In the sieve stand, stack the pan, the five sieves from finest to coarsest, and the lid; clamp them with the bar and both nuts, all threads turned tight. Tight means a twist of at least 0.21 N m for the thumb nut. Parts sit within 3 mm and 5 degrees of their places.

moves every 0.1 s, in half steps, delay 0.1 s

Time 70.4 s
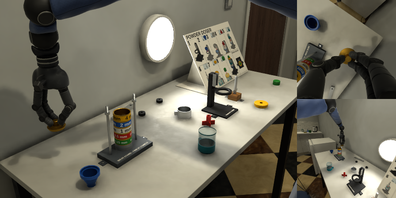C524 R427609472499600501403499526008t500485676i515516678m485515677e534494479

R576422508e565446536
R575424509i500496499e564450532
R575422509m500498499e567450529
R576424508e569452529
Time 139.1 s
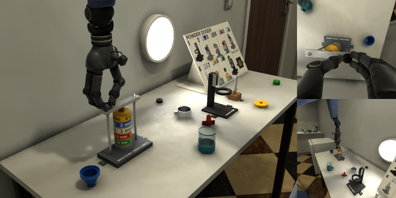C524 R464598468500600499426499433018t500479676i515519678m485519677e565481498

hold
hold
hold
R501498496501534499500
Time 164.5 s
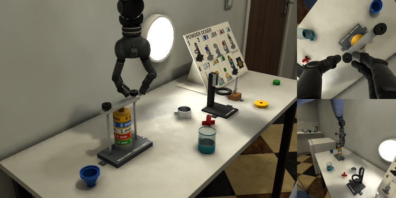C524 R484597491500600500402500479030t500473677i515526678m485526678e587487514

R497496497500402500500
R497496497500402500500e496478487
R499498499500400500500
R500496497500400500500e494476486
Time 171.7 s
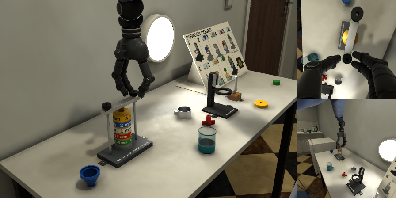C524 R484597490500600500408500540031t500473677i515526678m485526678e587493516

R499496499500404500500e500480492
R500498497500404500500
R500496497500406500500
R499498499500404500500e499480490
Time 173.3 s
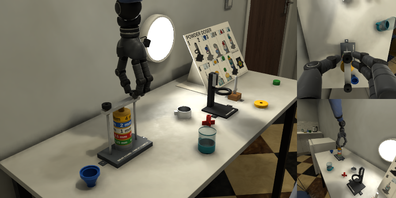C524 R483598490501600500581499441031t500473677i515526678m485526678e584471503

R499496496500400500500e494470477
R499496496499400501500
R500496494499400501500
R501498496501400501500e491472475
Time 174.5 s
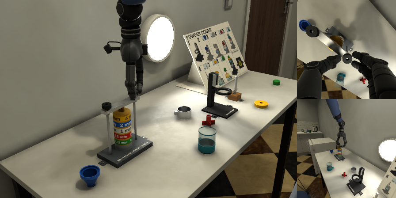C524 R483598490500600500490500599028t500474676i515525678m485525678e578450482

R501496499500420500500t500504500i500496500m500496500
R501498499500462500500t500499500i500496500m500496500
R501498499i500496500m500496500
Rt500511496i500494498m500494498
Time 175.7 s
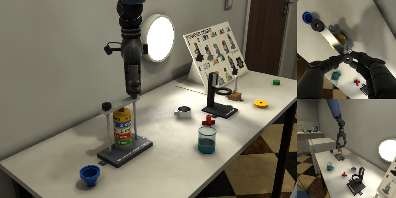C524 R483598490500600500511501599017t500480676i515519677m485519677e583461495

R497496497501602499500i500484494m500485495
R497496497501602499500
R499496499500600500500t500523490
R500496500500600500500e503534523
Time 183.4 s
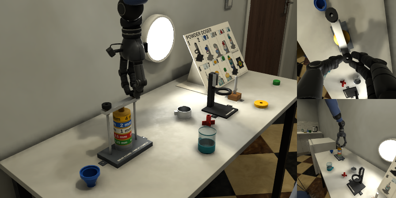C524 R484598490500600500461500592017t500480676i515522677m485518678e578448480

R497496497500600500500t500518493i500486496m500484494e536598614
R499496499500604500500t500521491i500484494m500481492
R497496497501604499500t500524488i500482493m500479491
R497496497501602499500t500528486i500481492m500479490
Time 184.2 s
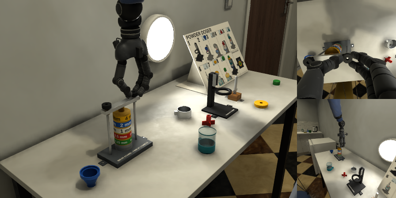C524 R483598490500600500589500546016t500481676i515520677m485517678e585470503

R500496500501602499500
R503496500501598499500
R503496500500594500500e502530518
R503496500500590500500e501512507
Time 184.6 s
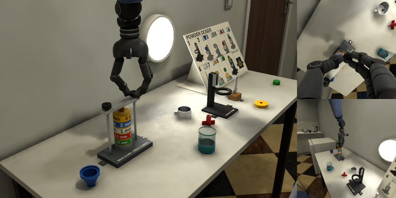C524 R482598490500600500596500474016t500481676i515520677m485517678e586477508

R504496499500590500500
R504496499501594499500e499522513
R504496499501598499500
R504496499500598500500
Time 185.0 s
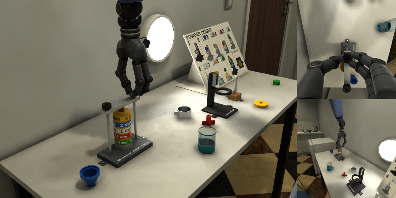C524 R483598491500600500557500418016t500481676i515520677m485517678e586481510

R506496497500596500500e503528514
R506496497499598499500
R504496496499598499500
R504496496500598500500e501524513
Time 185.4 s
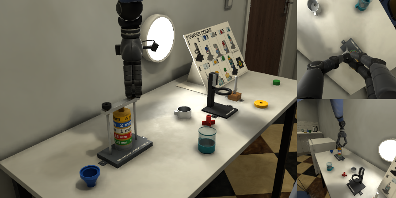C524 R483598491500600499487499401016t500481676i515520677m485517678e587487513

R504494496501596499500
R503494494501586499500
R503496494500550500500
hold
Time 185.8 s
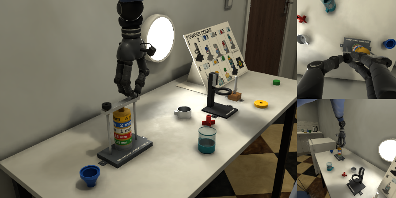C524 R484598491500600500430500429016t500481676i515520677m485517678e587491515

hold
R501494493500538500500
R501494493500578500500e497518506
R501494493500592500500
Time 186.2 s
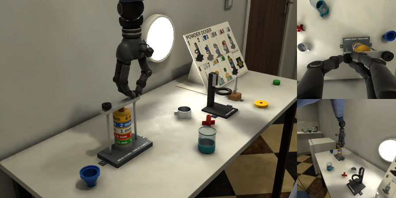C524 R484598491499600500416499446016t500481676i515520677m485517678e588493516

R501494493500588500500e494510503
R500494494500560500500e499496499
R500494494500524500500
hold
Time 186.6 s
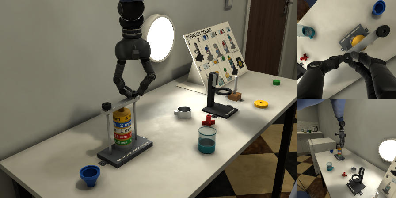C524 R484598491500600500400500496016t500481676i515520677m485517678e588493516

hold
R500494494500536500500
R499494493500574500500e496506501
R499494493500588500500e496486493
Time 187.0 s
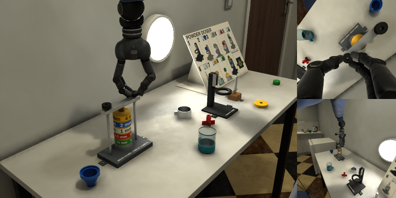C524 R484598490500600500401500514016t500481676i515520677m485518678e587494516

R499494493500590500500e496494496
R499494496500568500500
R499494496500532500500
hold
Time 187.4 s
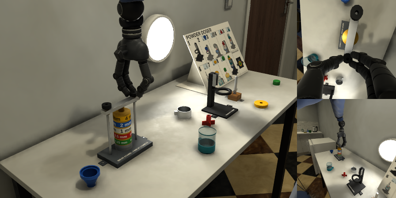C524 R484598490500600500422500563016t500481676i515520677m485518678e587493516

hold
Rt500519492i500486495m500484494
Rt500506498i500496499m500495499
Rt500499500i500501500m500501500
Rt500498500i500502500m500502500
Rt500497499i500503499m500503499
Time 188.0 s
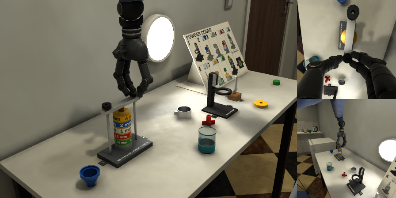C524 R484598490500600500423500564021t500478677i515522678m485521679e587493516

Rt500497499i500503499m500503499
Ri500503500
Rt500498500i500501500m500503500
R500496497t500494501i500505501m500507500e500494497
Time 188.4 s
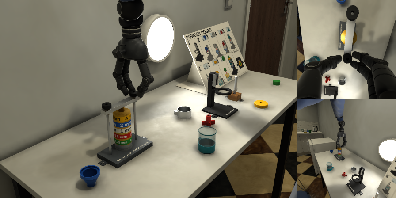C524 R484598490500600500423500564027t500475676i515525677m485524678e587493516

R500484497t500486501i500513501m500515500e500474489
R504468493500498500500t500484501i500514501m500515500e506450480
R513452479500490500500e514424469
R525444463500480500500i500506500e522406457
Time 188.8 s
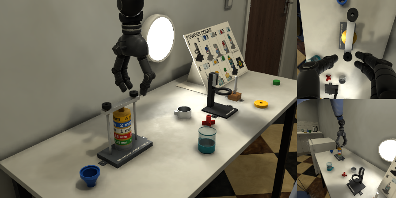C524 R485592488500600500421500562056t500460677i515538678m485538678e589482511

R535444453500474500500e529416462
R542452446500470500500e534442477
R541460445500470500500e532466490
R536468449500472500500e527476493
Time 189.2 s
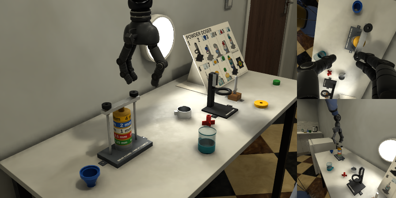C524 R494582478499600501410499544060t500458677i515541678m485540678e596467505

R527478462499480499500
R517484474499486499500
hold
R501496496
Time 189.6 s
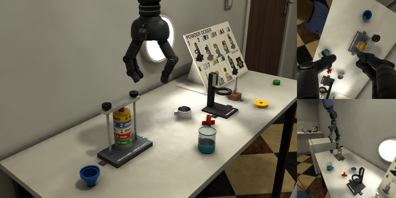C524 R498579472499600500406499533060t500458677i515541678m485540678e599464504

hold
hold
hold
hold
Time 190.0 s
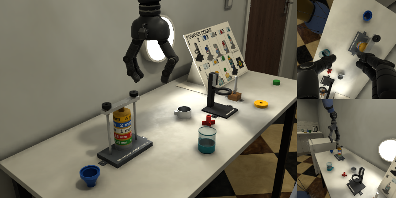C524 R498579472500600500406500533060t500458677i515541678m485540678e599464504

hold
hold
hold
hold
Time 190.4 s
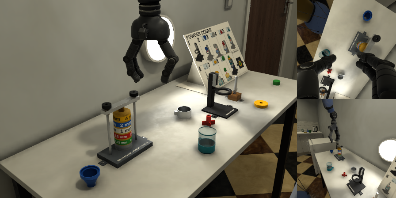C524 R498579472500600500406500533060t500458677i515541678m485540678e599464504

hold
hold
hold
hold
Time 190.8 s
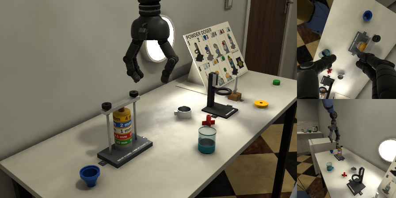C524 R498579472500600500406500533060t500458677i515541678m485540678e599464504

done
